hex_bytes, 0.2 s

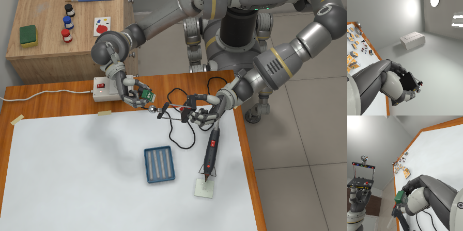R -107 875 613, 96 9 -27, -29 36 -89, 21, tips 13 21 104, 21 54 105, 6 55 105, -9 36 47, -18 35 43. L 27 771 505, -92 -40 -6, -6 -1 100, 38, tips 12 -14 104, 20 -65 105, 5 -65 105, -9 -36 47, -18 -35 43. Camera 1116, -2 85 53, 100 3 0

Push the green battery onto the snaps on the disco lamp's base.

95576D88571E969952ECA8008008008008008008008008008008008008008008007B68B87ED8458A7A4FB54800800800800800800800800800800800800800800800
